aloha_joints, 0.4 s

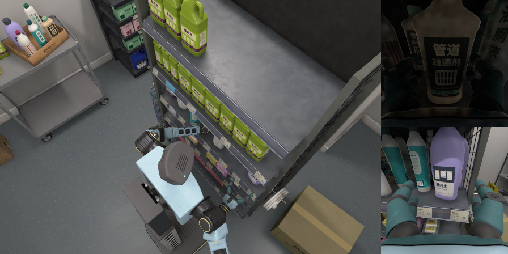R joints -32 50 -40 124 81 54 28, 358 -184 106, 99 12 0, 12 -99 1, 111, tips 19 -63 131, 19 63 131, -19 63 131, -19 -63 131. L joints 21 29 -42 75 93 26 37, 663 220 97, 100 -9 0, -9 -100 0, 93, tips 18 55 131, 19 -54 131, -19 -55 131, -19 54 131. Torso joints 733. Base. Camera -110 -371 1655, 28 38 -88, 77 -64 -3
[0.364, 0.515, -0.736, 1.301, 1.618, 0.454, 0.648, 0.83, 0.018, 0.055, 0.131, 0.019, -0.054, 0.131, -0.019, -0.055, 0.131, -0.019, 0.054, 0.131, -0.565, 0.870, -0.707, 2.163, 1.416, 0.936, 0.487, 0.99, 0.019, -0.063, 0.131, 0.019, 0.063, 0.131, -0.019, 0.063, 0.131, -0.019, -0.063, 0.131, 0.733, 0.000, 0.000, 0.000]

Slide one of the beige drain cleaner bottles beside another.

[0.388, 0.501, -0.738, 1.267, 1.611, 0.440, 0.658, 0.77, 0.018, 0.050, 0.131, 0.019, -0.047, 0.131, -0.019, -0.049, 0.131, -0.019, 0.048, 0.131, -0.565, 0.870, -0.707, 2.162, 1.415, 0.936, 0.488, 0.99, 0.019, -0.063, 0.131, 0.019, 0.063, 0.132, -0.019, 0.064, 0.132, -0.019, -0.064, 0.131, 0.733, 0.000, 0.000, 0.000]
